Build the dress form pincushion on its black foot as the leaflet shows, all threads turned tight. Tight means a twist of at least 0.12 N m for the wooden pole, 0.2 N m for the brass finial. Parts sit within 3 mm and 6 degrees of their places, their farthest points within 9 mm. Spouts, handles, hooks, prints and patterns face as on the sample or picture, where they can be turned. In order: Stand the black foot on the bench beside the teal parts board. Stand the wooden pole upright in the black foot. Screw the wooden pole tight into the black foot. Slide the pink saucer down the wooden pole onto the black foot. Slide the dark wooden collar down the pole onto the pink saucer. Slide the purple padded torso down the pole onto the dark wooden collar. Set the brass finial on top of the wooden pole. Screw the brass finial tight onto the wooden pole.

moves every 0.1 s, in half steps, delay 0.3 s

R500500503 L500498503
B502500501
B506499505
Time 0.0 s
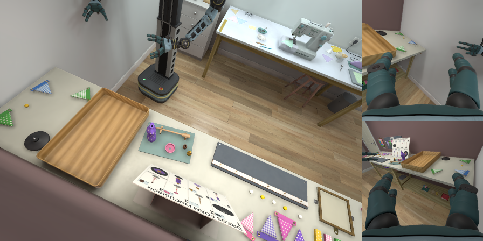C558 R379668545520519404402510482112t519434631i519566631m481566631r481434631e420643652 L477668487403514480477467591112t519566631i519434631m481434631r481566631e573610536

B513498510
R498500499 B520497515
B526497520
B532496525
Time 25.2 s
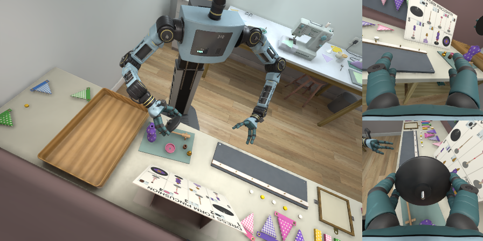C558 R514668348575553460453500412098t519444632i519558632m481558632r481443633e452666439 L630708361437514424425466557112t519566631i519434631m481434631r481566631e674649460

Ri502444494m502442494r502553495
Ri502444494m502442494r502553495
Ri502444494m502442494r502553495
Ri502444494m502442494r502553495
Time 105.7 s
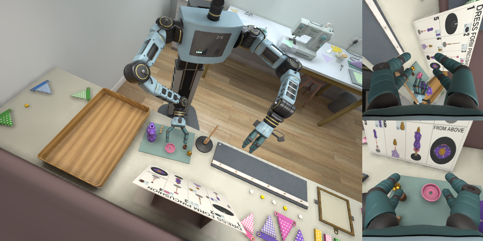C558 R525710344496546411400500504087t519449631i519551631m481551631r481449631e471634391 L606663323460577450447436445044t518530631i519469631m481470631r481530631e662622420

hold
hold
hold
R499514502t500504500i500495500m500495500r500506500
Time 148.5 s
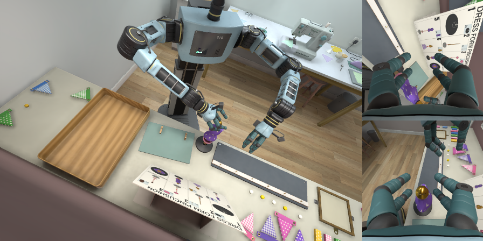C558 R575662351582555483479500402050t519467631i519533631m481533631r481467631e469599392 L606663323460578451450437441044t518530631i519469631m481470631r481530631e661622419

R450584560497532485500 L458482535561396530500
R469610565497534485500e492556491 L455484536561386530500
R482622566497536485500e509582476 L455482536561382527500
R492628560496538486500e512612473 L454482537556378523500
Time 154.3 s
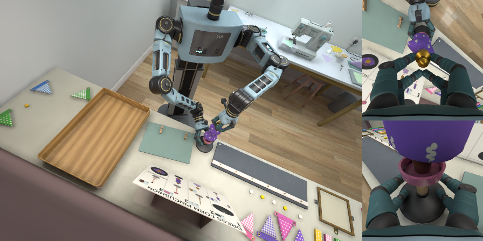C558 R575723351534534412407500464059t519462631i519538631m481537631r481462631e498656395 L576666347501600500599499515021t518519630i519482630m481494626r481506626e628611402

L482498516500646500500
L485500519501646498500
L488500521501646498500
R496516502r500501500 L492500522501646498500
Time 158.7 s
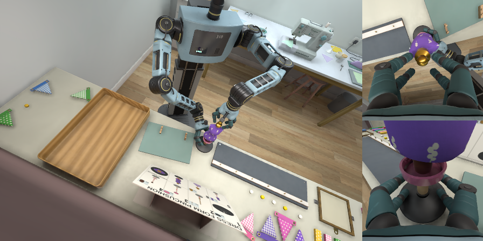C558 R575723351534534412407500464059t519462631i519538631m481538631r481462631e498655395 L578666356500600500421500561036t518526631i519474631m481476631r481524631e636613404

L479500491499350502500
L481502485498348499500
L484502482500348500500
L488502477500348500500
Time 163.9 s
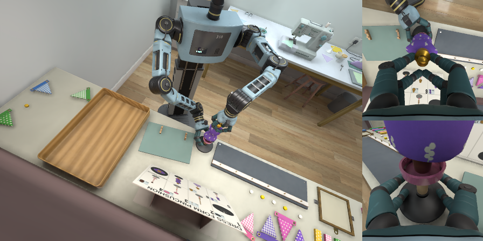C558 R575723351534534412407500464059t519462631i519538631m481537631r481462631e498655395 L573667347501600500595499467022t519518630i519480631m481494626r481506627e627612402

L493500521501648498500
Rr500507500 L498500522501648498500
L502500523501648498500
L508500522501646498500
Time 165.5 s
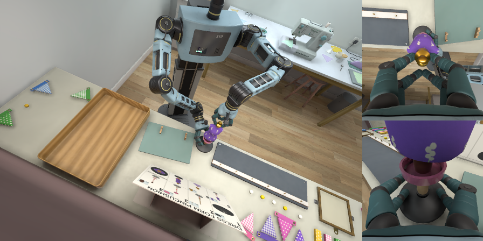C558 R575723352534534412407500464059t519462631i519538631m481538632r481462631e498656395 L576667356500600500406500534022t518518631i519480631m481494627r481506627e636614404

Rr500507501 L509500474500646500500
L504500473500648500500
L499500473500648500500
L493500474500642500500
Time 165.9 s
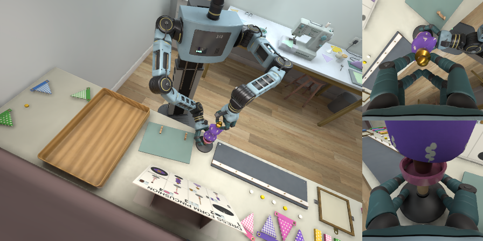C558 R575723352534534412407500464059t519462631i519538631m481538631r481463631e498656395 L579667353500600500470500595022t519519631i519481631m481494627r481506627e636614404

Rr500506500 L492500481500606500500
Rm500492500 L496500489500562500500
hold
hold
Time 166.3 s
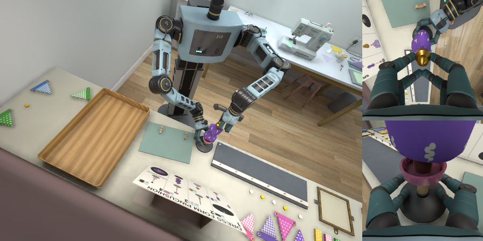C558 R575723352534534412407500464059t519462631i519538631m481538631r481463631e498655395 L579667350500600500539500592022t519519631i519481631m481494627r481506627e633615403

hold
hold
L501500498500494500500t500493498i500511497m500503499r500497499
Rm500491500 L503500500500480500500t500499500i500501500m500501500r500499500
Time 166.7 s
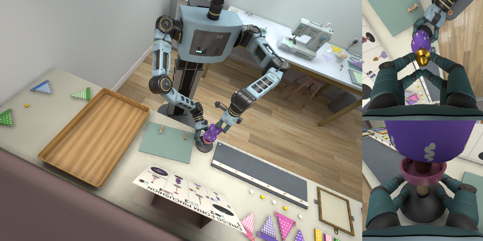C558 R575723352534534412407500464059t519462631i519538631m481538631r481463631e498655395 L579667349501600500563500578021t519519631i519481631m481494627r481506627e632615403

L505500507499442502500t500502500i500498500m500498500r500502500
Rm500491499 L507502514499400502500t500504500i500496500m500496500r500504500
Rr500506499 L506502518499368502500t500507499i500493499m500489501r500512501
L503502521500354500500t500506499i500495499m500487502r500514502
L499500523500350500500t500503500i500498500m500488503r500513503
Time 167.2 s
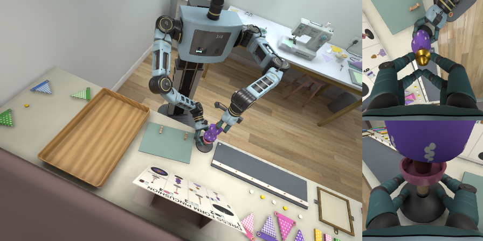C558 R575723352534534412407500464059t519462631i519538631m481538631r481463631e498655395 L579666349501600500554500584025t519520632i519479632m481492627r481507627e632614403

R497516500r500506500 L494500523500348500500t500499500m500491502r500509502e510494503
L491500521500348500500i500501500m500494502r500505502e507494504
L486502517499348502500r500503501e500492500
R499516502 L481502513499348502500
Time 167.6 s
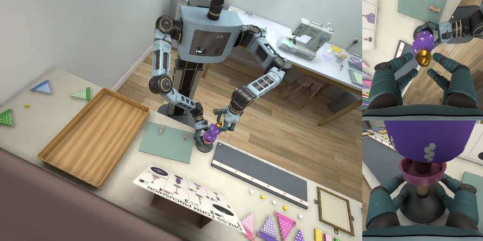C558 R575723352534534412407500464059t519462631i519538631m481538631r481462631e498655395 L580667352501600500483501598037t519527631i519474631m481481629r481520629e635615404

Rm500491500 L478502511499348502500
L478500505502348501500r500501500
L477500499502348501500
L477500494500348500500
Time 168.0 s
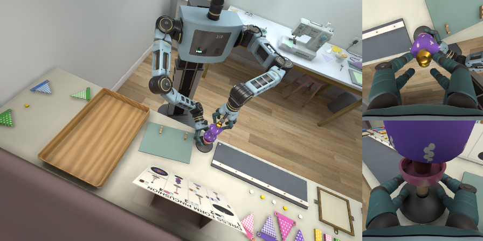C558 R575723352534534412407500464059t519462631i519538631m481538631r481462631e498656395 L578667355501600499415501553035t519525631i519475631m481475631r481524631e636614404

Rr500507501 L478500489500348500500
L481500485497348500500
L484500482499348502500
L489502478499348502500
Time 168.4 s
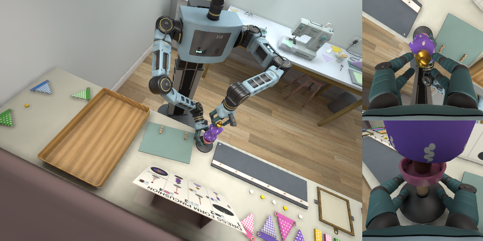C558 R575723352534534412407500464059t519462631i519538631m481538631r481462631e498656395 L574667356500600500404500472034t519525631i519475631m481475631r481525631e633613403

Rr500507500 L493502476500348500500
L499502476500348500500
L502500476500350500500
L508500478499350502500
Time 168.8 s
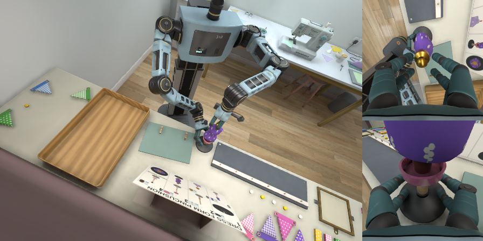C558 R575723352534534412407500464059t519462631i519538631m481538631r481462631e498656395 L571666353500600500457500410034t519525631i519475631m481475631r481525631e629613402

L512500479497348500500
L517502483498348499500
L520502485500348500500
L523502488500348500500
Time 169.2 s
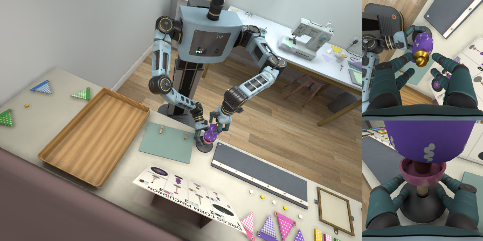C558 R575723352534534412407500464059t519462631i519538631m481538631r481462631e498656395 L571667350500600500538500407034t519525631i519475631m481475631r481525631e626613402

L525500492499348502500
L525500498499348502500
Rr500507499 L523500503499356502500
L517500504500396500500
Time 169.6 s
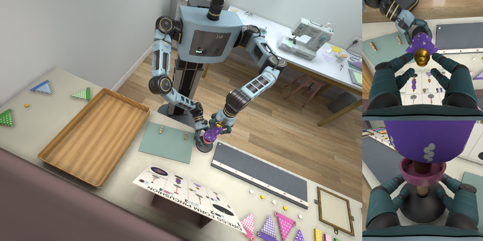C558 R575723352534534412407500464059t519462631i519538631m481538631r481462631e498656395 L573667347501600500594499466034t519525631i519475631m481475631r481525631e626612402

L510500503500440500500
hold
hold
Rr500507500
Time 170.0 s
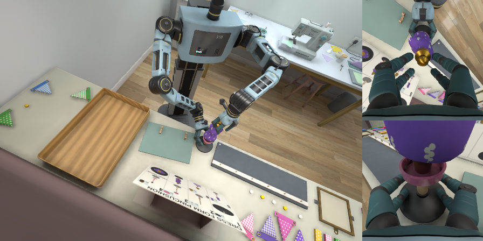C558 R575723352534534412407500464059t519462631i519538631m481538631r481462631e498656395 L577667347500600500591500542034t519525631i519475631m481475631r481525631e629612402

hold
L501502498500502500500t500491500i500505500m500505500r500495500
L501502498500504500500
L500502497500508500500t500495500i500505500m500505500
L498500499500512500500t500501500i500505500m500505500r500495500
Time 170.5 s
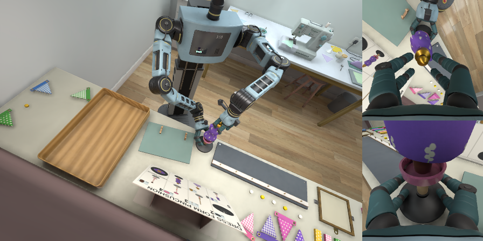C558 R575723352534534412407500464059t519462631i519538631m481538631r481462631e498656395 L577666347500600500586500552034t519525631i519475631m481475631r481525631e630612403

L495500496500522500500t500502500i500500499m500505500
L495500496500534500500t500498500i500501500m500501500r500499500
L491502495500560500500t500492498i500508498m500506498r500494498
L487502497501594498500t500488496i500515495m500512495r500488495
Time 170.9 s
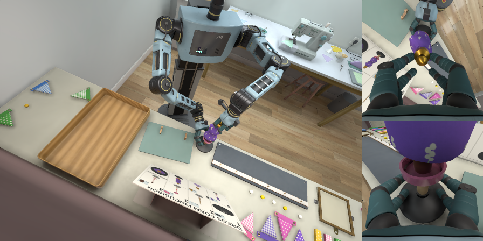C558 R575723352534534412407500464059t519462631i519538631m481538631r481462631e498656395 L577667347500600499587500549025t519520631i519479631m481481631r481520631e630612403

L481502498501622498500t500486495i500520493m500516493r500484494
Rm500490500 L477500502501638498500t500488496r500488495
Rr500508501 L478500508503644500500t500487496i500521492
L480500512503648500500
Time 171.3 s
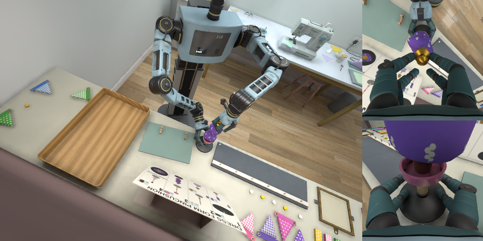C558 R575723352534534412407500464059t519462631i519538631m481538631r481462631e498656395 L576667347500600499598500522023t519519631i519479631m481487629r481514629e629612402

L484502516503648500500
L488502518500648500500
Rm500491499 L492500522500648500500
L498500524500648500500
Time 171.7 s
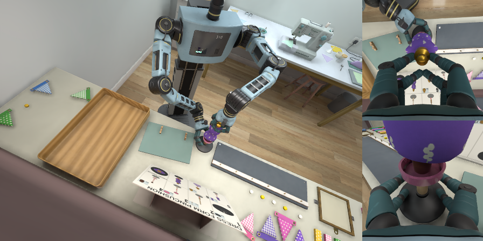C558 R575723352534534412407500464059t519462631i519538631m481537631r481462631e498656395 L572667347501600500585499448022t518518631i519480631m481494626r481507627e626613402

Rm500492499r500509499 L504502524501648498500
L509502523501648498500
L513502521501648498500
L519500518503648500500
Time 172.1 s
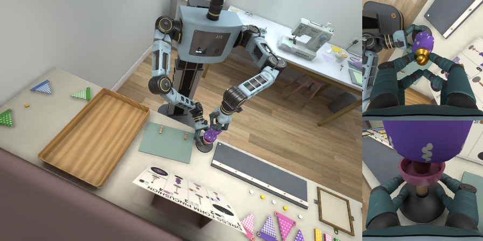C558 R575723352534534412407500464059t519462631i519538631m481537631r481462632e498656395 L570667350500600500520499402022t518518631i519480631m481494626r481507627e627613402

Rr500510499 L523500513502648501500
L525500510500646500500
R499518502m500493500 L526502506500646500500
L527502502500648500500
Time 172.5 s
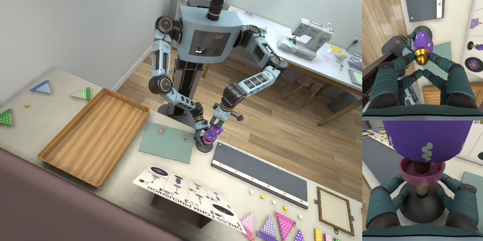C558 R575723352534534412407500464059t519462631i519538631m481537631r481461631e498656395 L570667354501600500451500413022t518518631i519480631m481494626r481507627e630613402

L527502496501648498500
L526500490501648498500
Rm500492499 L526500485501648498500
L522502479500648500500
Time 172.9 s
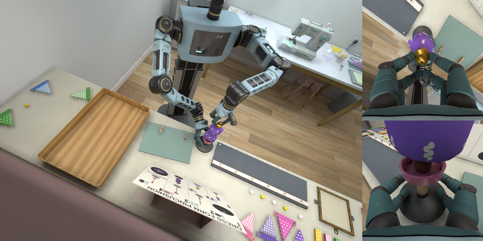C558 R575723352534534412407500464059t519462631i519538631m481538631r481462631e498656395 L574667357500600500401500486022t518518631i519480631m481494626r481507627e634614403

L518502478500646500500
Rm500491499 L513502475500646500500
R496518502 L509500474500646500500
L503500471500648500500
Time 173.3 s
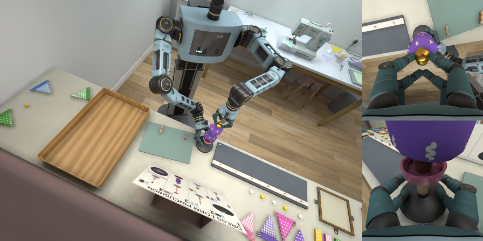C558 R575723351534534412407500464059t519462631i519538631m481538631r481463631e498656395 L578667356501600500422500563022t518518631i519480631m481494626r481507627e636614404

L497500472500648500500
Rm500490500r500508500 L490500474500648500500
L489500478500624500500
L490500487500580500500
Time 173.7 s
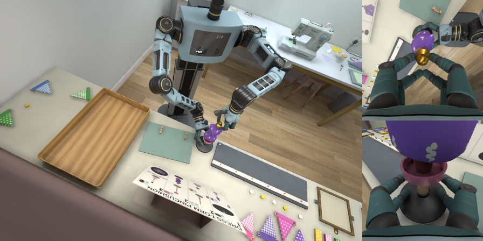C558 R575723351534534412407500464059t519462631i519538631m481539631r481463631e498656395 L580667352500600500492500600021t518518631i519480631m481494626r481507627e635615404

Rr500507500
Rm500490499
R496516502
hold
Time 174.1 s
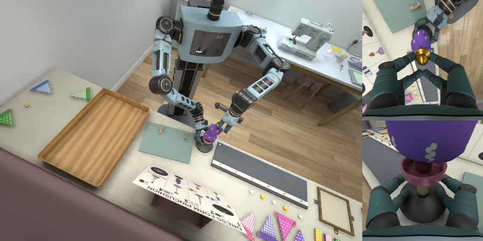C558 R575723351534534412407500464059t519462631i519538631m481538631r481463631e498656395 L579667349500600500558500581021t518518631i519480631m481494626r481507627e632615403

Rm500490499
Lt500490497i499515495m500504499r500496499
Rm500490499 L499500502500492500500t500497499i500505499m500501500r500499500
L500500503500480500500t500501500i500499500m500499500r500501500
L504500508500440500500t500503500i500497500m500497500r500503500
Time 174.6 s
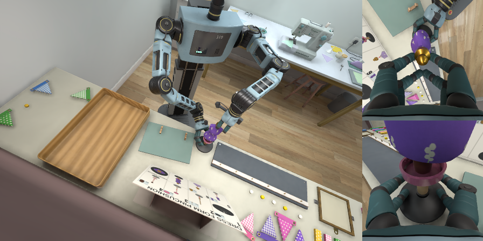C558 R575723351534534412407500464059t519462631i519538631m481538631r481463631e498656395 L579667348500600500563500578021t518518631i519480631m481494626r481507627e632615403

Rr500508500 L504502514499400502500t500505500i500495500m500495500r500505500e515490504
Re505504504 L505502519499368502500t500506499i500493499m500487502r500512502e519492505
Rm500490500 L502502523500354500500i500497499m500486503r500513503
L499500523500350500500t500502500i500499500m500488503r500511503
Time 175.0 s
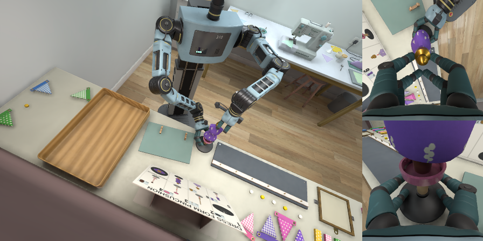C558 R575723351534534412407500464059t519462631i519538631m481538631r481462631e498656395 L579667349501600500555500584026t518521631i519478631m481493627r481508627e632615403

L494502523500348500500m500492502r500507502
R497518503 L491500521500348500500t500499500r500505501
L486500517500348500500m500497501
L481500513499348502500
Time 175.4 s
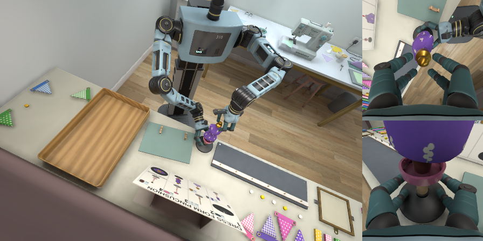C558 R575723351534534412407500464059t519462631i519538631m481537631r481462631e498655395 L580667352500600500483500599036t518526631i519474631m481480629r481520630e635614404

L478502511499348502500
L478502505499348502500
L477500499500348500500
Rr500509500 L477500494500348500500
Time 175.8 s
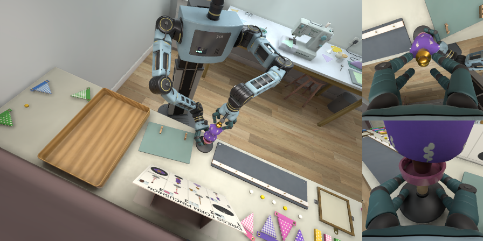C558 R575723351534534412407500464059t519462631i519538631m481537631r481462631e498656395 L578667355501600500415501553035t518526631i519474631m481475631r481525631e636614404

L478500489500348500500
Rm500491499 L481500485499348502500
L484500482499350502500
L489500478499348502500
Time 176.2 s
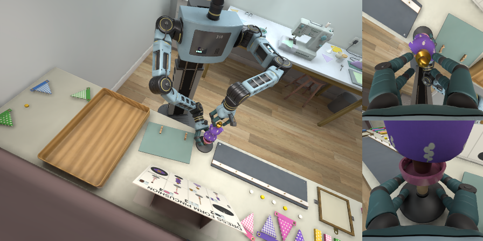C558 R575723351534534412407500464059t519462631i519538631m481537631r481462631e498656395 L574667356500600500402500483035t518525631i519474631m481475631r481525631e633613403

L492502478500348500500
L496502476500348500500
L502502476500350500500
L506500477500350500500
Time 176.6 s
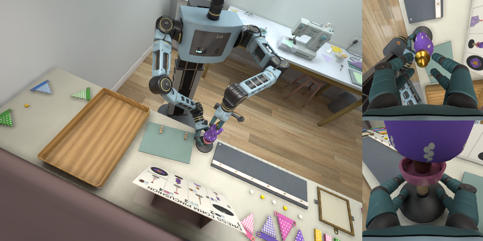C558 R575723351534534412407500464059t519462631i519538631m481537631r481462631e498656395 L571667353500600500456500410035t518525631i519474631m481475631r481525631e629613402

L513500477499348502500
L517500480497348500500
L520500485498348499500
Rm500491499 L522500489500348500500
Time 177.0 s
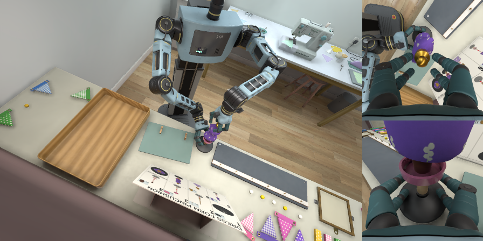C558 R575723351534534412407500464059t519462631i519538631m481537631r481462631e498656395 L571667350500600500537500407035t518525631i519474631m481475631r481525631e626613402

L524500493500348500500
L525502498499348502500
L524502502499356502500e522490505
L517502504500396500500
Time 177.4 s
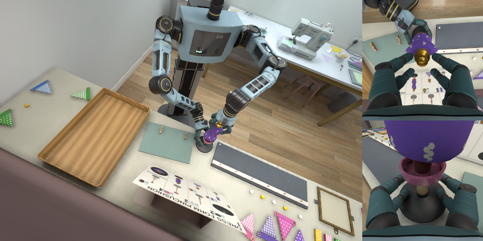C558 R575723351534534412407500464059t519462631i519538631m481537631r481462631e498656395 L573667347501600500590499456035t518525631i519474631m481475631r481525631e626613402

Rr500509499 L510500503500440500500
hold
hold
hold
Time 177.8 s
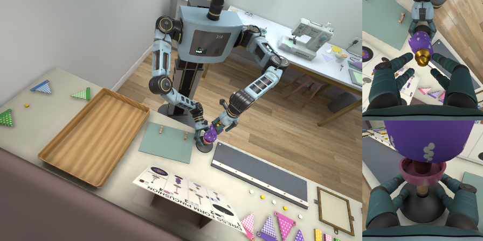C558 R575723351534534412407500464059t519462631i519538631m481538631r481462631e498656395 L577667347500600500591500542035t518525631i519474631m481475631r481525631e629612402

hold
L500502500500504500500t500491500i500505500m500505500r500491500
L498502499500506500500
L498502499500510500500t500496500i500505500m500505500r500496500
L497500497502516501500t500501500i500505500m500505500r500496500
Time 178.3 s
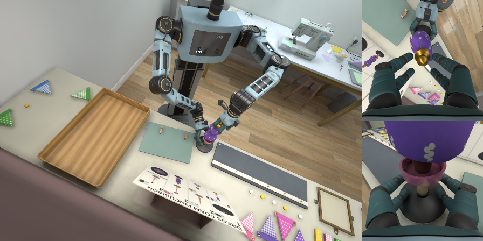C558 R575723351534534412407500464059t519462631i519538631m481538631r481462631e498656395 L578667347501600500586500551035t518525631i519474631m481475631r481525631e630611403

Rr500509500 L495500496502528501500i500502500m500505500
L494500495500544500500t500496499i500504499m500503499r500497499
L488502495500576500500t500490497i500510496m500509496r500491496
L484502497500608500500t500486496i500517494m500515494r500485494
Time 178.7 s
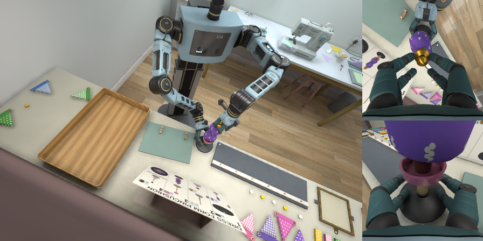C558 R575723351534534412407500464059t519462631i519538631m481538631r481462631e498656395 L577667347501600500588500547025t518520631i519479631m481480631r481518631e630611403

L480500499501632498500t500487495i500518493m500514494r500486494
L477500502501642498500t500487495i500519492r500490496
L478500508500646500500r500494498
L481500513500648500500t500488496m500505498
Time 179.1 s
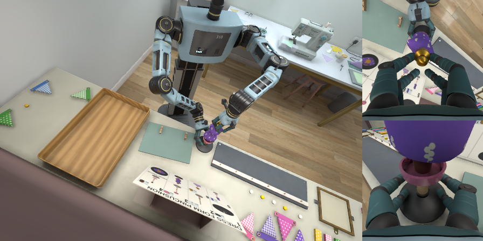C558 R575723351534534412407500464059t519462631i519538631m481538631r481462631e498656395 L576667347500600500599500514022t518518631i519480631m481489628r481509628e628612402

L484500516500648500500
L489500520501648498500
L492500522501648498500
L499500523501648498500
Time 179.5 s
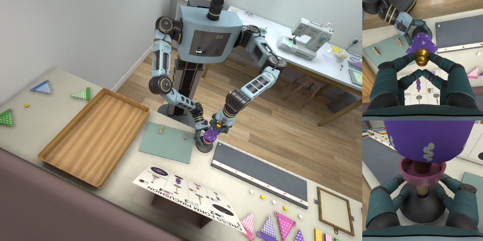C558 R575723351534534412407500464059t519462631i519538631m481537631r481462631e498656395 L573667347500600500585500447021t518518630i519480631m481493627r481505627e626612402

Rm500491500r500510500 L504500524500648500500
L508500522500646500500
L512500520501646498500
R499518502 L517500517501646498500
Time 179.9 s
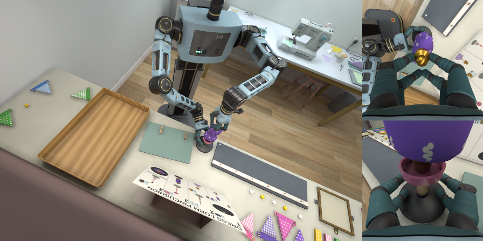C558 R575723351534534412407500464059t519462631i519538631m481537631r481462631e498656395 L570667351501600500509500400021t518518631i519480631m481493627r481505627e627613402

L523500513501648498500
L524500509503648500500
Rr500510499 L527500504503648500500
L527500499501648498500
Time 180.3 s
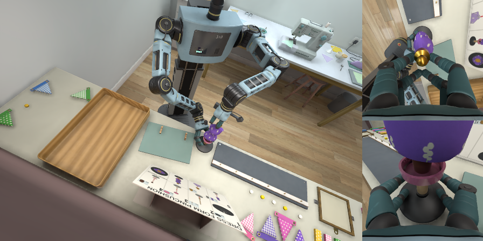C558 R575723351534534412407500464059t519462631i519538631m481537631r481462631e498656395 L571667355501600499434500425021t518518631i519480631m481493627r481505627e630613403

L528500494500646500500
L526500490500646500500
Rm500491499 L524500486500646500500
L521500481500648500500
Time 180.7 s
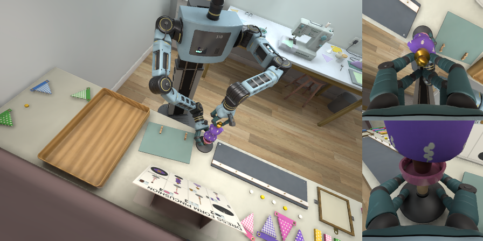C558 R575723351534534412407500464059t519462631i519538631m481538631r481462631e498656395 L575667356500600500400500496021t518518631i519480631m481493627r481505627e634614403

L516500477500648500500
L513500475500648500500
L507500472501646498500
L503500471500646500500
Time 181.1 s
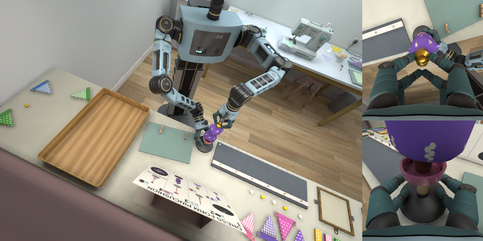C558 R575723351534534412407500464059t519462631i519538631m481538631r481463631e498656395 L578667355500600500429500570021t518518631i519480631m481493627r481505627e636614404

L497500472500646500500
L493500474500640500500
L494500482500602500500
L496500489498558499500
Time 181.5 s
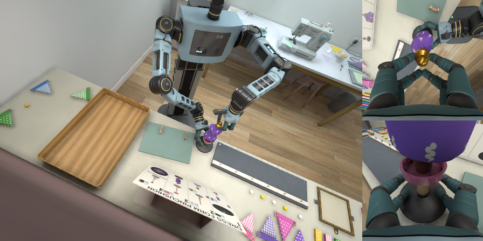C558 R575723351534534412407500464059t519462631i519538631m481538631r481463631e498656395 L580667352500600500492500600021t518518631i519480631m481493627r481505627e635615404

Rm500490500r500509500
Rr500509500
hold
hold
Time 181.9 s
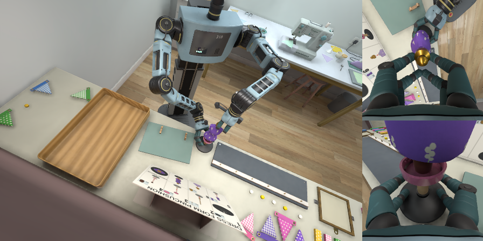C558 R575723351534534412407500464059t519462631i519538631m481538631r481463631e498656395 L579667349500600500560499580021t518518631i519480631m481493627r481505627e632615403

Rm500490499 L500500497502494501500t500493498i500510497m500503499r500497499
Rr500509499 L502500501502480501500t500499500i500499500m500499500r500499500
L503500505500442500500t500502500i500498500m500498500r500502500
L507500514499400502500t500504500i500496500m500496500r500504500
